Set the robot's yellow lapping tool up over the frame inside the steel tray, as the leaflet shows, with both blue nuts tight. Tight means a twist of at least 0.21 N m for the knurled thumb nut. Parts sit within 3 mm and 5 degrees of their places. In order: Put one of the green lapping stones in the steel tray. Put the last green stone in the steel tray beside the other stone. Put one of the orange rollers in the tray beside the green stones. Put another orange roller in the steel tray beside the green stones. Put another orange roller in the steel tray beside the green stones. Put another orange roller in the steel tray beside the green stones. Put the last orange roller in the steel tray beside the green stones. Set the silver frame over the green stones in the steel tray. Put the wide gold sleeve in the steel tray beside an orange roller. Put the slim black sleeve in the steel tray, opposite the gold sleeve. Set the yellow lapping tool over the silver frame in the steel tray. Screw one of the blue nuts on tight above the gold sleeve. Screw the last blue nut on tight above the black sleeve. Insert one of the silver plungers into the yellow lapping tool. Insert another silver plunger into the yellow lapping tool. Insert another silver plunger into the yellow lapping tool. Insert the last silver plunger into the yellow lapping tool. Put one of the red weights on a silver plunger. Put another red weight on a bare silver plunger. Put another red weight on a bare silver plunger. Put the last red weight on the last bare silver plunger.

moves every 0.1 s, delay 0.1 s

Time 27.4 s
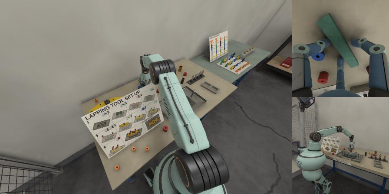C550 R499672429500600500593500464056t500464646i531518647m469518647e517577350

Rt500512500m510494500
Rt500510500i495497500m509494500
Rt500505500i499500499m504497500
Rt500502499i496497498m502499499
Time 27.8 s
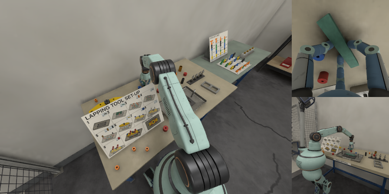C550 R499672429500600500593500464036t500475647i523513648m478513647e517577350

Rt500504497i491494496m505498497
Rt500507497i487492495m509496496
Rt500508497i486492495m510495496
Rm508497497
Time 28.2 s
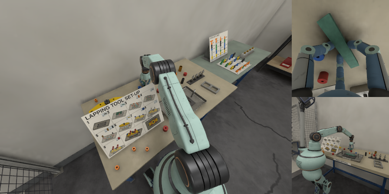C550 R499672429500600500593500464031t500478646i523513647m481509645e517577350

Ri486491494
Ri487491494m505501498
hold
R500498500500499500500
R500491499500498500500
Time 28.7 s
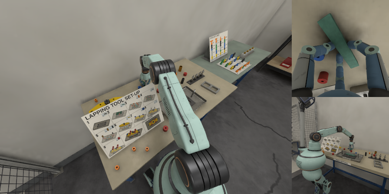C550 R499672429500600500593500464029t500479646i522514647m482508645e517577350

R502482498500496500500
R507475495500492500500i488489494m506502499
R514471490500489500500
R523474482500486500500
